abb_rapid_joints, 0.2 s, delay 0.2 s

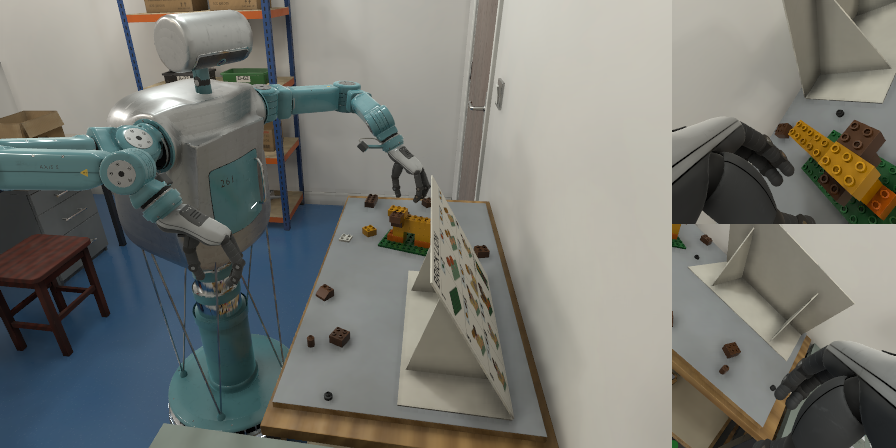R joints 59 110 -45 137 91 -50 21, 373 -370 226, 0 0 -100, 97 26 0, 43, tips 15 18 125, 21 76 125, 4 76 125. L joints 90 64 -86 116 57 -60 49, 527 259 139, 1 -2 -100, -98 19 -1, 43, tips 16 -18 125, 21 -75 126, 4 -76 125. Torso joints 271. Base. Camera 855 -857 659, -40 79 -47, 90 43 -4
T_ROB_R: MoveAbsJ [58.6,110.5,-45.3,136.8,90.5,-49.5,21.3], vmax, fine, tool0;
T_ROB_R: g_MoveTo 43.5;
T_ROB_R: Set_thumb [15.2,17.6,124.6];
T_ROB_R: Set_index [21.0,75.7,125.1];
T_ROB_R: Set_middle [4.2,76.4,124.8];
T_ROB_L: MoveAbsJ [90.0,63.8,-86.4,116.1,57.4,-60.2,49.3], vmax, fine, tool0;
T_ROB_L: g_MoveTo 42.5;
T_ROB_L: Set_thumb [15.5,-17.9,124.6];
T_ROB_L: Set_index [21.5,-75.3,125.7];
T_ROB_L: Set_middle [4.2,-75.6,125.2];
Set_torso [270.8];
Set_base [0.0,0.0,0.0];

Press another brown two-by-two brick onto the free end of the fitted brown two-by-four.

T_ROB_R: MoveAbsJ [58.6,110.4,-45.3,136.8,90.5,-49.6,21.3], vmax, fine, tool0;
T_ROB_R: Set_index [21.0,75.9,125.1];
T_ROB_R: Set_middle [4.2,76.6,124.9];
T_ROB_L: MoveAbsJ [86.7,74.6,-85.1,99.7,88.0,-46.6,-3.3], vmax, fine, tool0;
T_ROB_L: g_MoveTo 42.9;
T_ROB_L: Set_thumb [14.9,-17.6,124.6];
T_ROB_L: Set_index [21.0,-75.5,125.7];
T_ROB_L: Set_middle [4.3,-76.0,125.1];
Set_base [0.1,-0.3,0.0];
